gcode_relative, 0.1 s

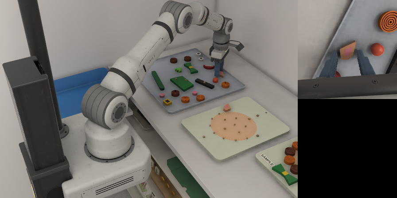R 703 293 863, 0 0 -100, -81 -58 0, 39. Base. Camera -240 -937 1808, 35 73 -58, 89 -45 -3

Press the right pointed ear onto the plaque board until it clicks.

G91 G1 X0.2 Y0.1 Z-0.6
